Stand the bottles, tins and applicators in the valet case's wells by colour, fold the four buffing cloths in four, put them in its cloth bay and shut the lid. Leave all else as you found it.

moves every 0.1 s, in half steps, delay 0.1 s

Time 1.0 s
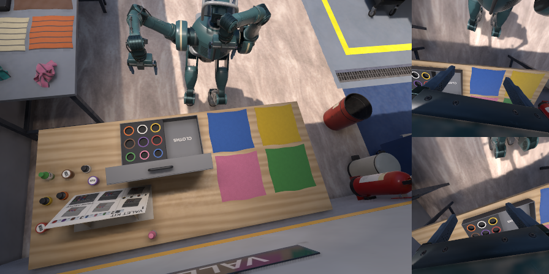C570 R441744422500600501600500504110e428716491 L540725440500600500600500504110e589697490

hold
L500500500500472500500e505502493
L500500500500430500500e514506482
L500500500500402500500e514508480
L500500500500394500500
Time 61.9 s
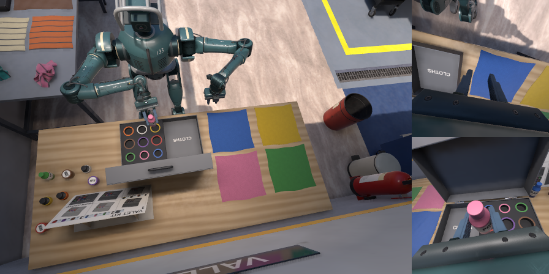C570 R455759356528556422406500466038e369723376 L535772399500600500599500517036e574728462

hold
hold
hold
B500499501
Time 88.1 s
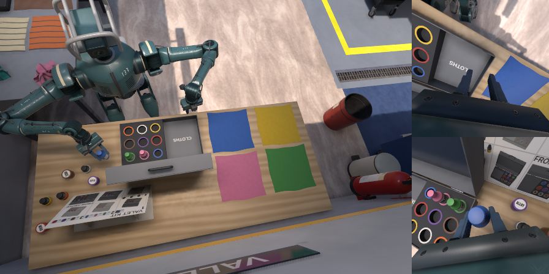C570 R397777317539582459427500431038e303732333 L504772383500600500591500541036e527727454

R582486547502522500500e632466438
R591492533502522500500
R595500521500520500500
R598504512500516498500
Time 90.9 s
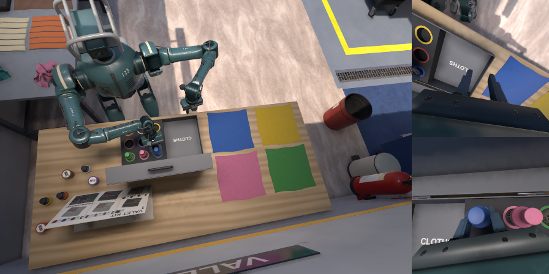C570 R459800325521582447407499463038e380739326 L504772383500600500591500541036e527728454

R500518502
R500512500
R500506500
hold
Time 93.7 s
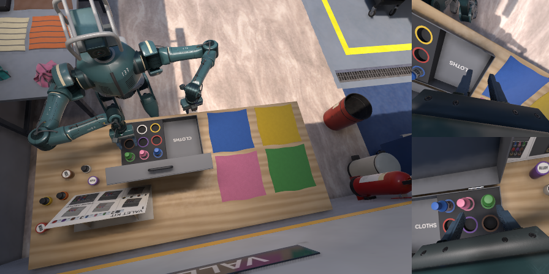C570 R417779328512591461404501474070e339729320 L504772383500600500591500541036e527727454

R398508474508514503500
R400510474508514503500
R400510474508514503500
R400510474508514501500
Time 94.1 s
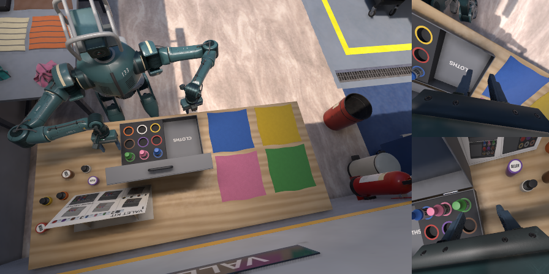C570 R395780322507594466401501483070e316732325 L504772383500600500591500541036e527727454

R400510472508514501500
R402514469506512503500
R403518465506512503500
R407522461504514502500
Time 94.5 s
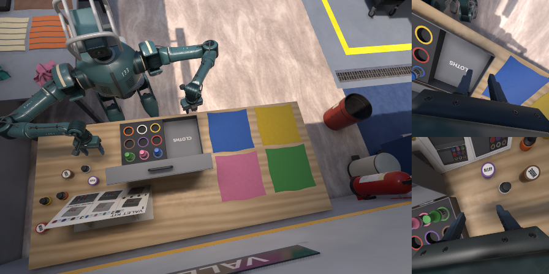C570 R375783316503596471400500492070e296736338 L504772383500600500591500541036e527727454

R408526459502514500500
R410528456502512502500
R410526456502512502500
R414528456502512500500
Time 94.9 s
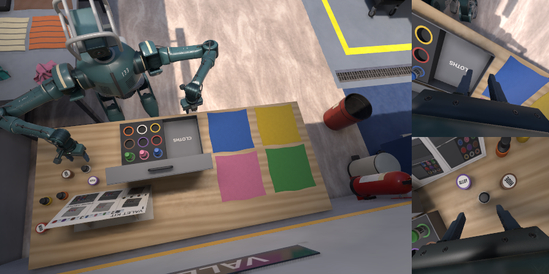C570 R355788307500596473400500502070e284739350 L504772383500600500591500541036e527727454

R419532459502512500500
R429536460
R441540465500504502500
R458534473
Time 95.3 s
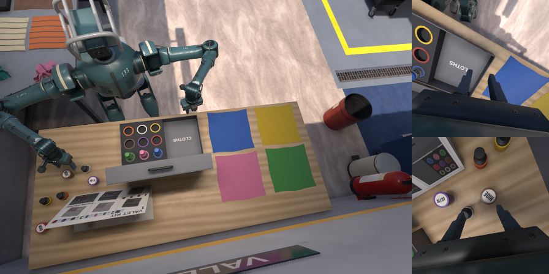C570 R339795299498597475400500508070e280740358 L504772383500600500591500541036e527727454

R476526483
R489512491
hold
hold
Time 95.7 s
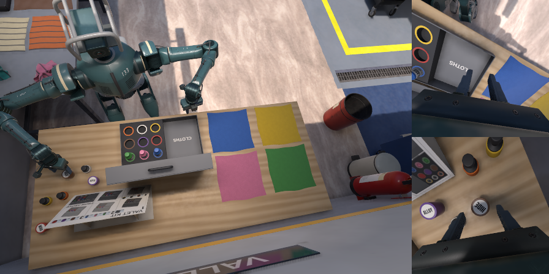C570 R334800295498597475400500509070e279740358 L504772383500600500591500541036e527727454

hold
hold
R502510500
R502522498
R502534496
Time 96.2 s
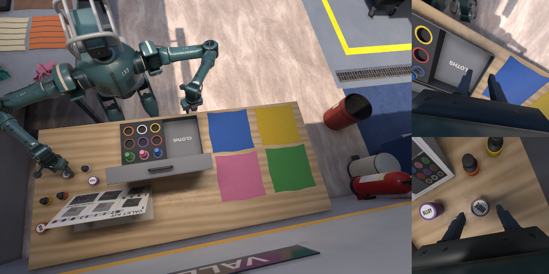C570 R335802295498597474400500509070e279740358 L504772383500600500591500541036e527727454

R502542496
R502548496
R502546496
R502536496
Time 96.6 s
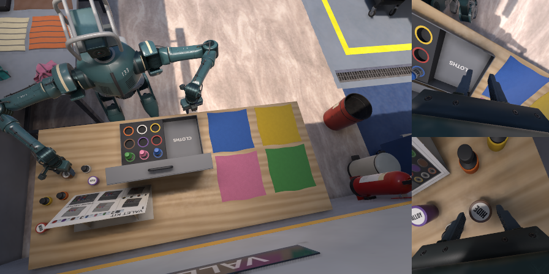C570 R335811294498597475400500509070e281741356 L504772383500600500591500541036e527727454

R500524498
hold
R500504500
hold
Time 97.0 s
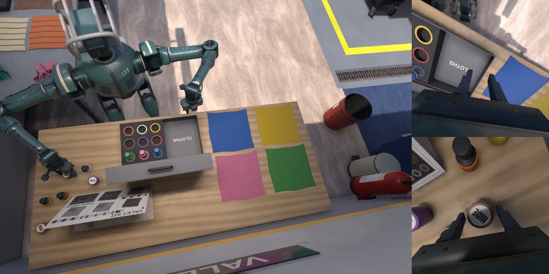C570 R335815294498597475400500509070e281742355 L504772383500600500591500541036e527727454

R500500500500500500495
hold
R500500500500500500495
hold
R500500500500500500495
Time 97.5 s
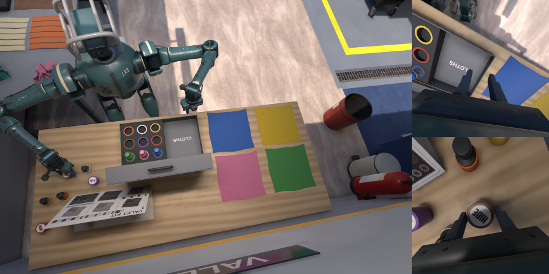C570 R335815294498597475400500509060e281742355 L504772383500600500591500541036e527727454

hold
R500500500500500500495
hold
R500500500500500500495
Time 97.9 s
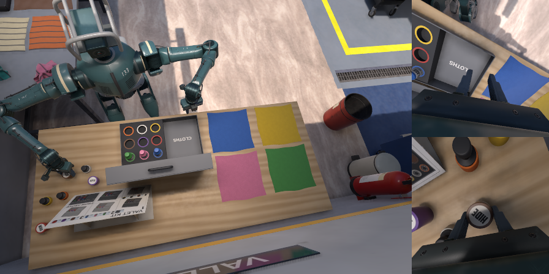C570 R335815294498597475400500509051e281742355 L504772383500600500591500541036e527727454

hold
R500500500500500500495
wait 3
R502486502
R502470502
R502450502
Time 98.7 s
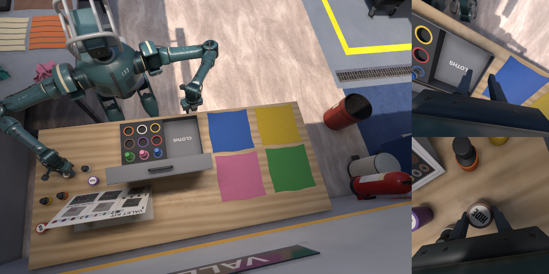C570 R335813294498597475400500509050e281742356 L504772383500600500591500541036e527727454

R505438505
R513436510500498500500
R524442517502496500500
R544454527500494500500
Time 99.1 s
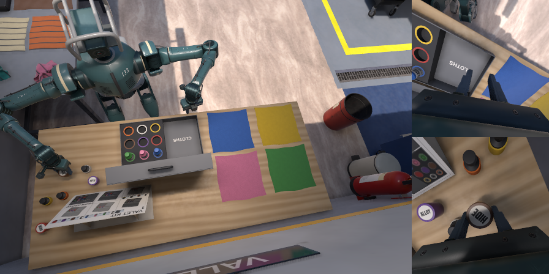C570 R337800296498597474400500508050e280740357 L504772383500600500591500541036e527727454

R563464537500492500500
R576472545500490500500e520492467 Le500502500
R583476551500488500500e528490462
R585476550500488500500e535488456
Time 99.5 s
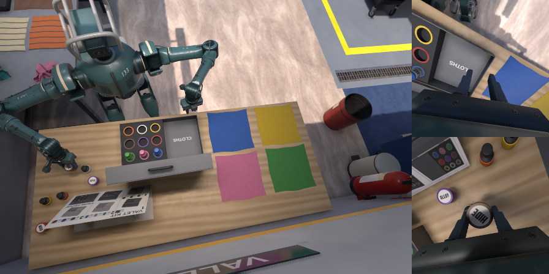C570 R351793304499597474400500502050e284739350 L504772383500600500591500540036e527728454

R585478552502488500500
R585478550502490500500
R587478552500490498500
R587482552500488498500
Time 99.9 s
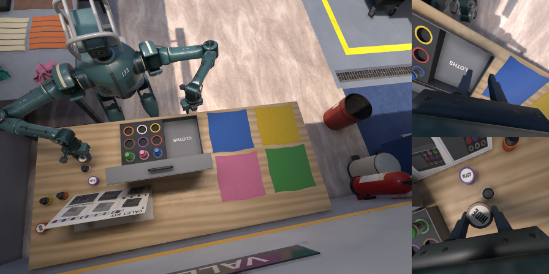C570 R368788315501597475400500494050e295737339 L504772383500600500591500541036e527728454

R587486550500488500500e578480442
R589496550502488500500
R590500548500488500500
R590506548500490500500
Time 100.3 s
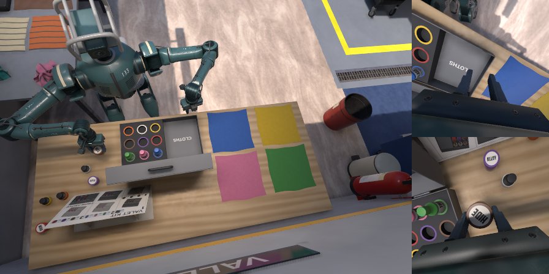C570 R387786326504597475401500485050e313734327 L504772383500600500591500541036e527728454

R590508548500490498500
R590512548502488498500
R586512544502490500500
R567516536500492500500
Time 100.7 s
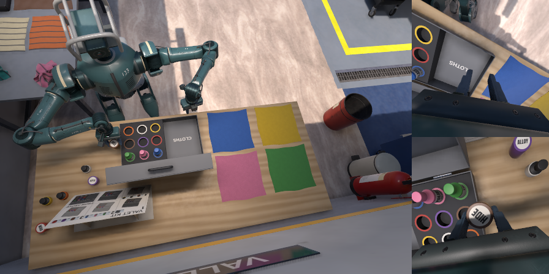C570 R406788335506597475403500477050e336734320 L504772383500600500591500541036e527728454

R545522525500494498500
R524532513500496498500
R511536507
R504532502
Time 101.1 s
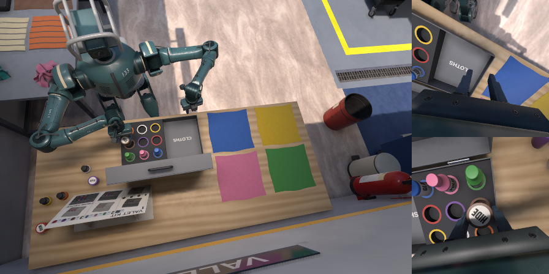C570 R414794340507597475403500474050e345737319 L504772383500600500591500540036e527728454

R502522500
hold
hold
hold
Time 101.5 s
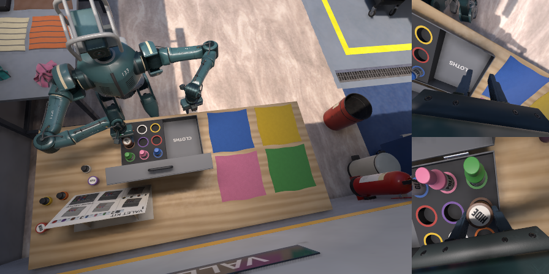C570 R415798340507597475403500474050e345739319 L504772383500600500591500541036e527728454

R498512498
R498524498
R498522498
R500512500
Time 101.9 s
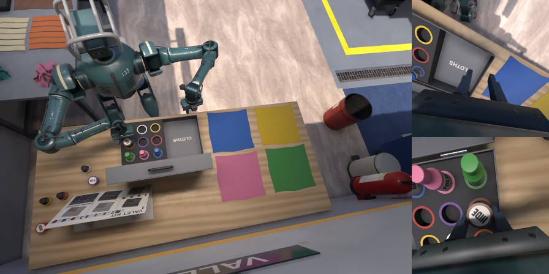C570 R415801340507597475403500474050e345741319 L504772383500600500591500541036e527728454

R500510500
R500514500
R500518500
R500518500e502500500
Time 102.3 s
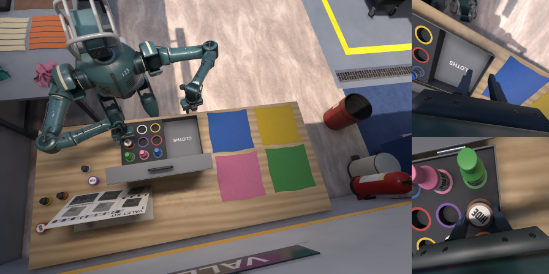C570 R415804340507597475403500474050e345743319 L504772383500600500591500541036e527728454

R500514500e504502502
R500510500e500504500
hold
hold
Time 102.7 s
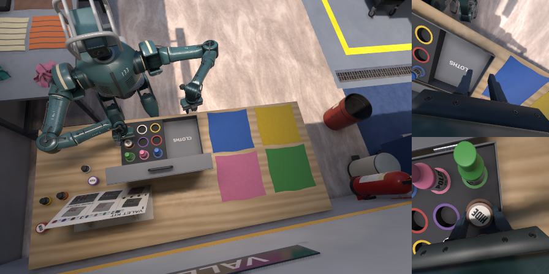C570 R415806340507597475403500474050e345742319 L504772383500600500591500540036e527728454

hold
hold
R500504500500500500516
R500500500
hold
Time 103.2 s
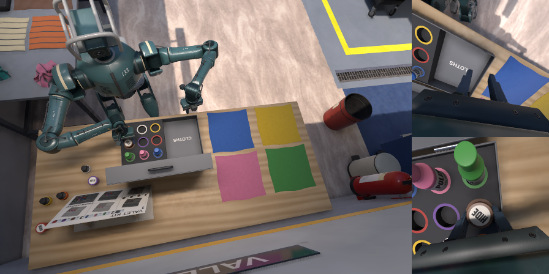C570 R415806340507597475404500474061e346742319 L504772383500600500591500541036e527728454

R498500500
hold
hold
hold
R500486500
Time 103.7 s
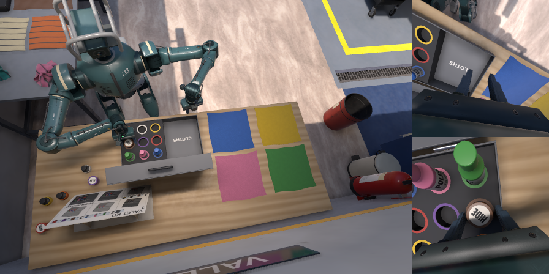C570 R415806340507597475403500474066e345742319 L504772383500600500591500541036e527728454

R498470500
R496452498
R492444497
R477444491
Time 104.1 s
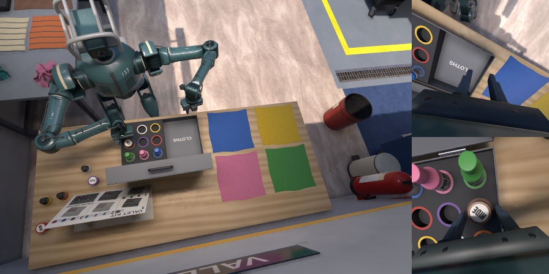C570 R414798340507597475403500474066e344738319 L504772383500600500591500541036e527728454

R459452481500500500504
R442464467
R426474454
R419482449500498500500
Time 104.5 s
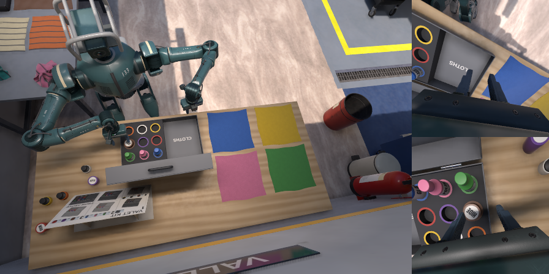C570 R404789335507597475403500474070e328734321 L504772383500600500591500541036e527728454

R419488449
R425494445
R434502439500498502500e420504540
R448510440e442500533
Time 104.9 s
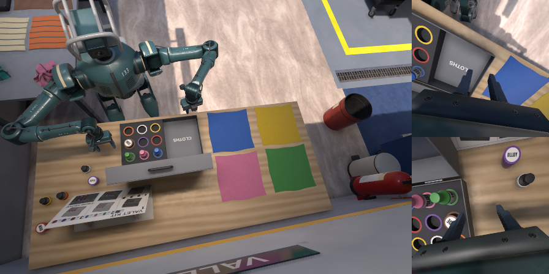C570 R388787323508597475404501473070e307735330 L504772383500600500591500541036e527728454

R461512442e463506525 Le500498500
R471516445e476510515
R475520445500498500500
R477524444
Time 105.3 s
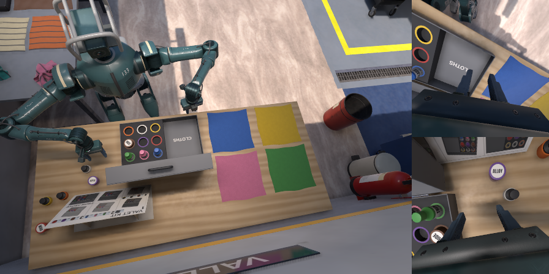C570 R380790311507597476404500472070e301737334 L504772383500600500591500541036e527727454

R477524444
R479522442498498500500
R477522442
R477522442500498500500
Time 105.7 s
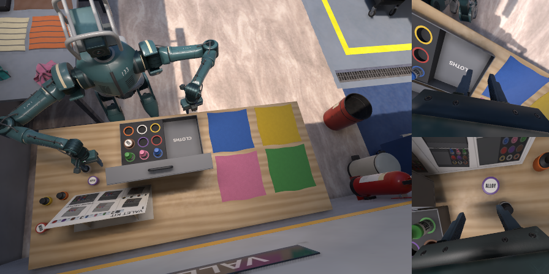C570 R375795299508597476405500470070e299739335 L504772383500600500591500541036e527727454

R479522446
R485516458
R491510473
R494504487
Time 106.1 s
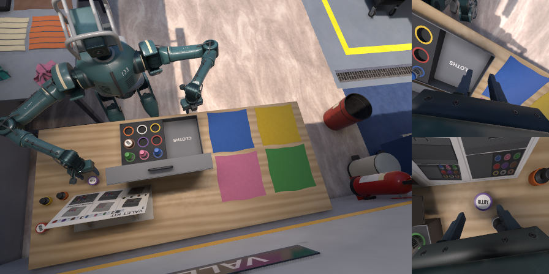C570 R372799289508597476405500469070e300740335 L504772383500600500591500541036e527727454

hold
R500500500
hold
hold
R500510498
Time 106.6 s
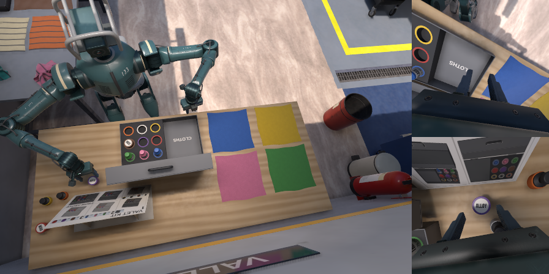C570 R371799288508597476405500469070e300740335 L504772383500600500591500541036e527727454

R501522494500498500500
R501536492
R501544490
R501550490
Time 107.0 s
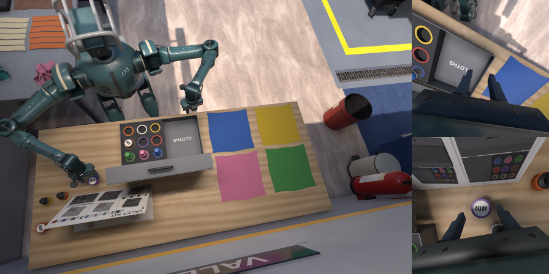C570 R371806287508597476405500469070e301742334 L504772383500600500591500541036e527727454

R501548490
R501538494
R502524498
R500512500
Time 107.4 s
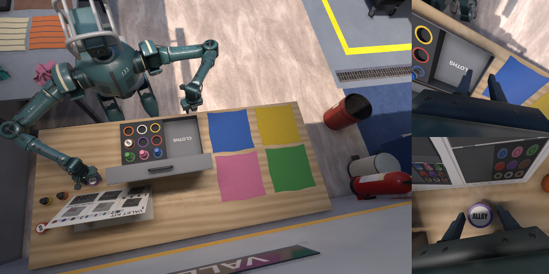C570 R372814285508597476405500469070e302745333 L504772383500600500591500541036e527727454

hold
hold
R500500500500500500495
hold
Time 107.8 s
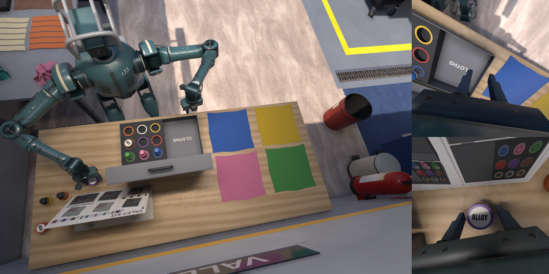C570 R371815285508597476405500469068e302745333 L504772383500600500591500541036e527727454

R500500500500500500495
R500500500500500500495
R500500500500500500495
R500500500500500500495
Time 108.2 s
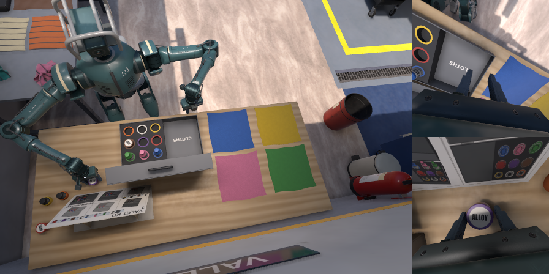C570 R371815285508597476405500469058e302745333 L504772383500600500591500541036e527727454

R500500500500500502495
R500500500500500502495
R500500500498500500495
R500500500498500498495
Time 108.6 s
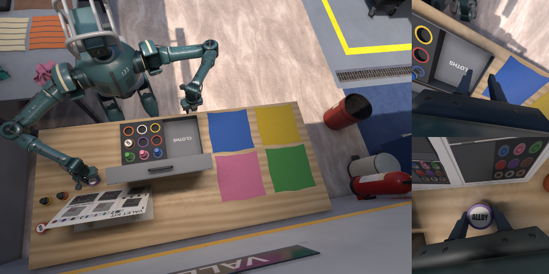C570 R371815285508597476405500469051e303745333 L504772383500600500591500541036e527727454

R500500500500500500500
R500500500502500500495
hold
hold
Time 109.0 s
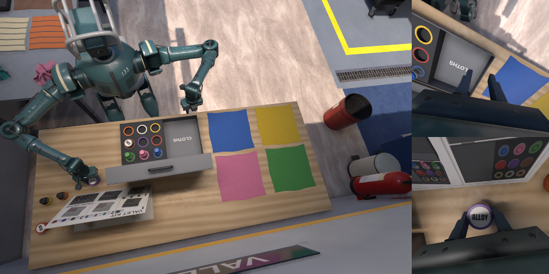C570 R371815285508597476405500469050e302745333 L504772383500600500591500541036e527727454

R500486502
R502470502
R502450504
R503440506
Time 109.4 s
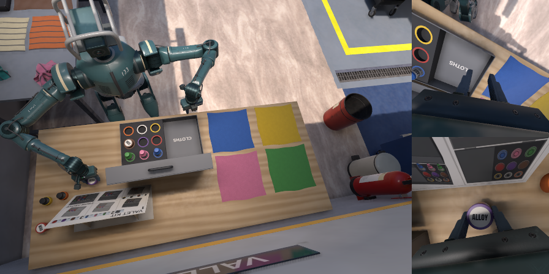C570 R372809286508597476405500469050e302743333 L504772383500600500591500541036e527727454

R506436513
R511440525
R518448546e496478500
R526454565500502500500
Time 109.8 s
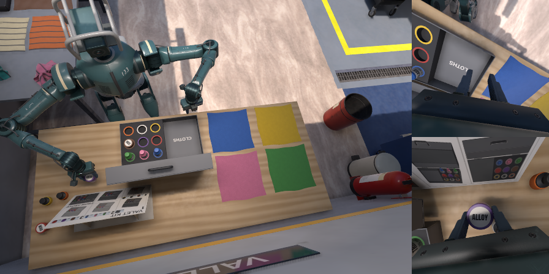C570 R374797291508597476405500469050e301739334 L504772383500600500591500541036e527727454

R529460577
R534466585
R537470586500502500500
R542474586
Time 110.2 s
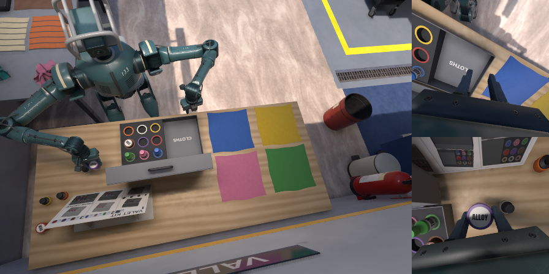C570 R381789308508597475405500470050e302737333 L504772383500600500591500541036e527727454

R554480580
R565486573502502500500
R576492563e584482458
R581498557e598486460
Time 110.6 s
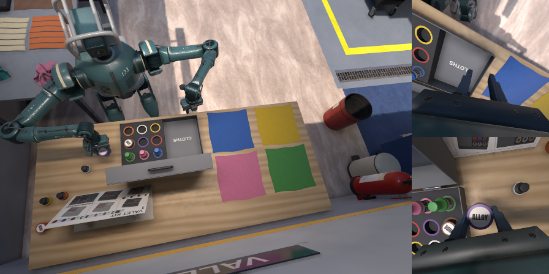C570 R393786324507597475404500471050e315734325 L504772383500600500591500541036e527727454

R583500555e603490466
R585502552500502500500
R586504548
R590506544500502500500
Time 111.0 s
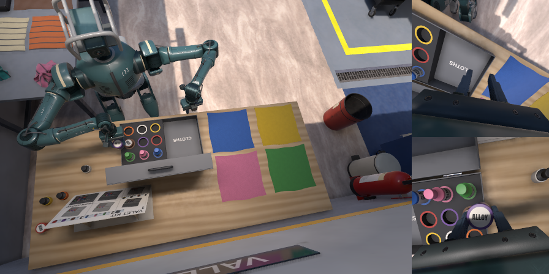C570 R411786335506597475404499472050e339733319 L504772383500600500591500541036e527727454

R591510537
R590516531
R578524525500502498500
R561530519
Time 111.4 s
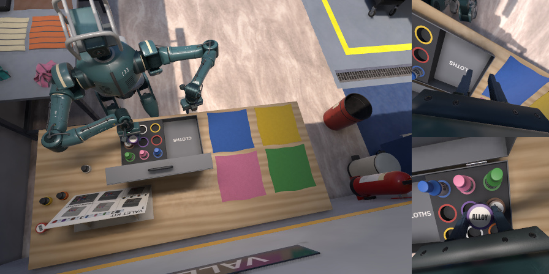C570 R430790342506597475404499474050e360735320 L504772383500600500591500541036e527727454

R535536510
R517538504
R504532500
R500520500
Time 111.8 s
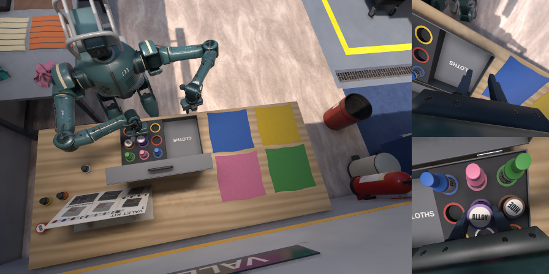C570 R435797343506597475403500474050e366739321 L504772383500600500591500540036e527727454

R498510500
hold
hold
R500506500
R498512502
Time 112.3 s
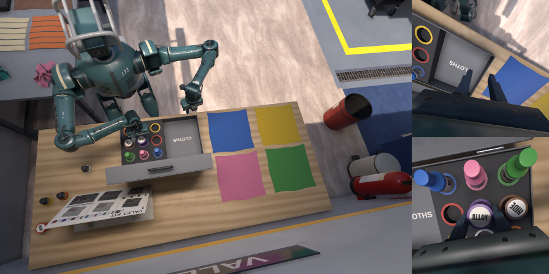C570 R435798343506597475403500474050e365740321 L504772383500600500591500541036e527727454

R498512502
R500508500
R500512500
R500516500
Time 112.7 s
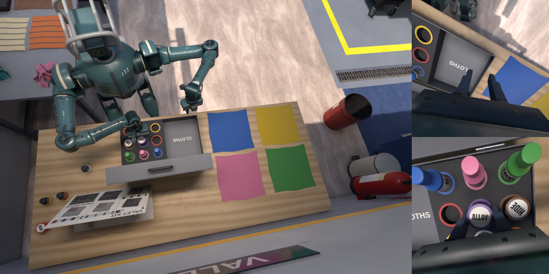C570 R434801343506597475403500474050e365741321 L504772383500600500591500541036e527727454

R500518500
R500518500
R500514500
R500510500
